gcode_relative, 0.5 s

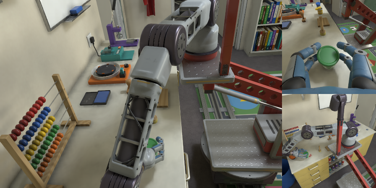R 498 459 75, -17 -88 -44, -98 19 0, 40, tips 18 -28 146, 18 28 146, -18 35 147, -18 -35 147. Base. Camera 412 929 633, 15 -80 -58, -99 -10 -12

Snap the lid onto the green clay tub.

G91 G1 X0.0 Y0.3 Z-6.6 A0.0 B0.0 C0.0 S40.8
M100 (middle) 0.0 -7.9 -4.3
M100 (ring) 0.0 7.6 -4.1
